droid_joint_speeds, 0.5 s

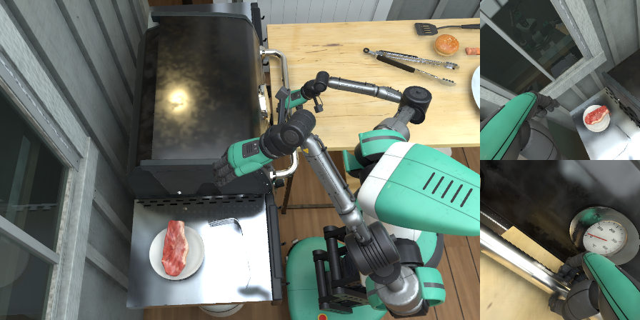R joints 108 140 -111 118 87 -54 -22, 224 -552 18, -4 0 -100, 100 -2 -4, 28, tips 16 31 124, 22 74 125, 4 74 125, -13 75 123, -28 79 109. L joints 155 -8 -107 31 120 -102 38, 431 -40 590, 0 0 -100, -100 0 0, 96, tips 15 12 123, 21 -106 124, 4 -106 125, -13 -107 122, -28 -104 102. Torso joints 344. Camera 443 407 1490, 0 -46 -89, -100 4 -2

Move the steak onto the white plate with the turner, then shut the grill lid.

[-0.08, -0.02, 0.08, 0.01, 0.07, 0.00, 0.01, 0.32, -0.003, -0.052, 0.002, 0.000, 0.034, 0.002, 0.000, 0.032, 0.001, 0.001, 0.025, 0.000, 0.000, 0.019, 0.000, -0.01, -0.03, 0.00, -0.06, 0.00, -0.01, -0.02, 0.00, 0.000, 0.000, 0.000, 0.000, 0.000, 0.000, 0.000, 0.000, 0.000, 0.000, 0.000, 0.000, 0.000, 0.000, 0.000, -0.001]
